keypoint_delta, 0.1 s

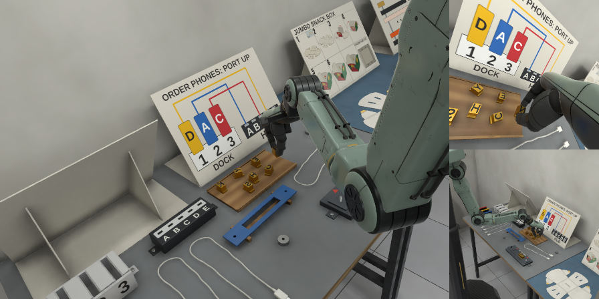R 68 588 852, -1 100 3, -32 -3 95, 6, tips 19 39 149, 21 75 150, 8 53 77, -13 50 68. Base. Camera 660, -8 56 83, 99 14 0

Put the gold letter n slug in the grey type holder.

R530497484501500499503501487t501510498i501491498m500500500r500502499 B500500500
